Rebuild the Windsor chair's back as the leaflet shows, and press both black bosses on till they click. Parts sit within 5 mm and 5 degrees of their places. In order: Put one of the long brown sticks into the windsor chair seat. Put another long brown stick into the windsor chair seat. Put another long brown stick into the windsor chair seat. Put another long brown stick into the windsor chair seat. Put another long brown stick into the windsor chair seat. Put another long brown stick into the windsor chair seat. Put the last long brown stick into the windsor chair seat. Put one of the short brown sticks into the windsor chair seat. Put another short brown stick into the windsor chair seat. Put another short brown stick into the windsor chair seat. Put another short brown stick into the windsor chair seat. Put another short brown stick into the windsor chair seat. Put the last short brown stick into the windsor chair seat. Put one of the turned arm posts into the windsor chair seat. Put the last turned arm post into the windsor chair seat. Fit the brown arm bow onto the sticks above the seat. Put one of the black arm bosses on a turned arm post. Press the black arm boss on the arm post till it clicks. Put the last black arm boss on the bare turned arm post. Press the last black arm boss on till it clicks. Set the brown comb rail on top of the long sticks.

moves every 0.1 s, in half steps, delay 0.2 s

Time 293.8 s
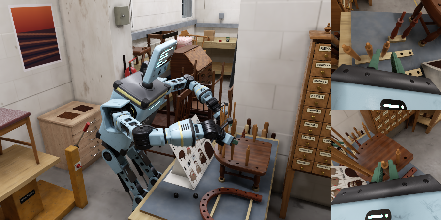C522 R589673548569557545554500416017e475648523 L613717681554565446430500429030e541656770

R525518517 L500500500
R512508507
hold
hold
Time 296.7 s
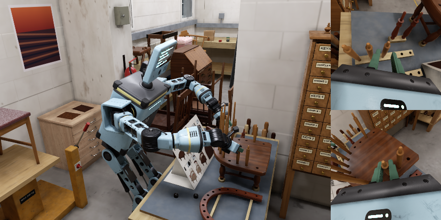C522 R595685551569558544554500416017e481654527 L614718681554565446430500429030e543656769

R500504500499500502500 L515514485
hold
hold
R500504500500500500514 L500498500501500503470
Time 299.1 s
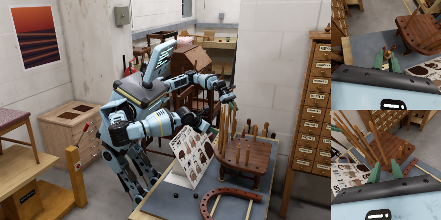C522 R558656554573557536544500410031e445638514 L619679666545566439420499440016e549644761

R439464578500492500500e476474505 L506500394498532499500e543498414
R455472585500494500500 L504502398498532499500
R470478592 L506502398498532499500
R490484596502496501500 L508500399499530497500
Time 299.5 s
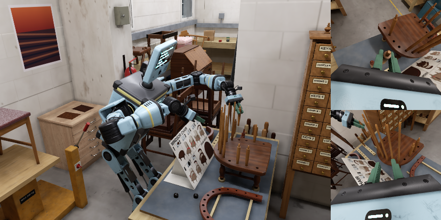C522 R543647569572558539548500412031e437634514 L621676644529565430408499461016e559642744

R505490596 L506504403501528498500
R512496594e560452528 L505512417500518500500
R514498591 L504518434498510499500
R513498577 L504520450
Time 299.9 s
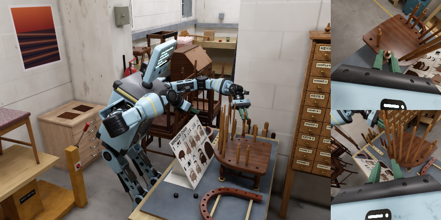C522 R540644589571558541549501413031e444627517 L622677622512565425401499483016e566646721

R511498557 L503520462
R505498528 L501512477
hold
hold
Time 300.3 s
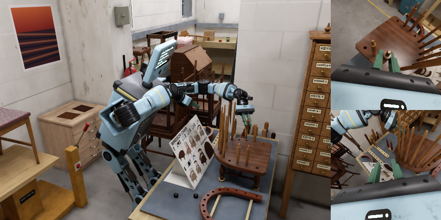C522 R542643605571558541549501413031e456618523 L623681610508564424401499488016e567649708

hold
hold
hold
hold
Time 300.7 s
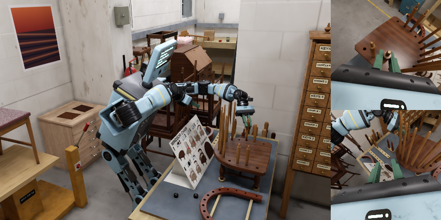C522 R543643606571558541549501413031e457618524 L623682608509564424401499488016e567649707

L500502500502500501500
L503504499501500503500
L503508497501498503500
L503510499
L500510500
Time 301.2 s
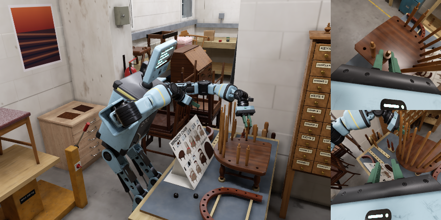C522 R542643606571558541549501413031e457618523 L624682608508565424401498488016e567649707

L500510500
L500510500
L500510500
L500510500
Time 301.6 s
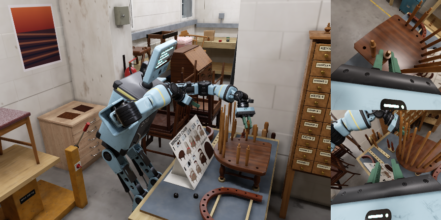C522 R542643606571558541549501413031e457618523 L624685608508565425401498487016e567651706

L500508500
L500508500
L500510500
L500510500
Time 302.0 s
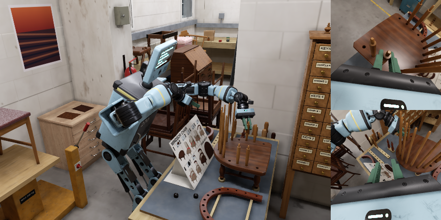C522 R543643606571558541549501413031e457618523 L624687608509565425401498487016e567652706

L500510500
L500508500
hold
hold
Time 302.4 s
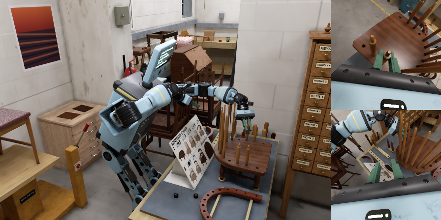C522 R543643606571558541549501413031e457618523 L624689608508565425401498487016e567653706

L500502500500500500514
hold
hold
hold
L498494510
